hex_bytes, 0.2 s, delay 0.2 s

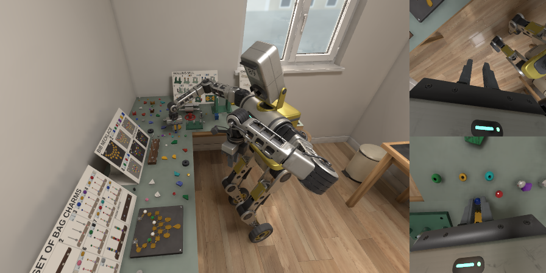R -229 860 1135, 0 100 0, -96 0 -27, 14. L 109 560 530, 0 100 1, 64 -1 77, 24. Base. Camera 877, -1 63 78, 100 1 0

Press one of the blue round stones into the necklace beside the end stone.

8798165CF800800800FF5800800800800800800C77800800800
